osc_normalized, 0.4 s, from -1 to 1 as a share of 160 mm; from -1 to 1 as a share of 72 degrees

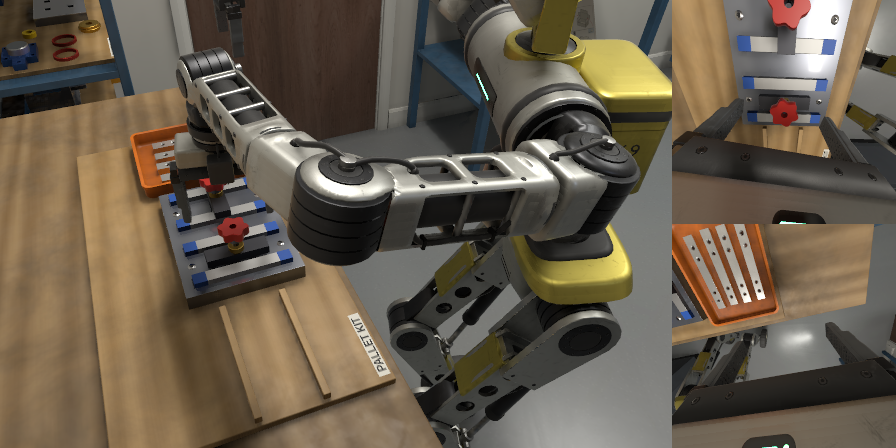R 508 -338 1049, 0 0 -100, 34 -94 0, 110. L 476 75 974, 0 -1 -100, -99 -15 0, 107. Base. Camera 340 728 1520, -2 -75 -67, -100 3 0

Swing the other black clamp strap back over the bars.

[0.000, 0.000, 0.000, 0.000, 0.000, 0.000, -1.00, -0.018, 0.048, -0.072, -0.001, -0.001, 0.117, -0.95, 0.000, 0.000, 0.000]
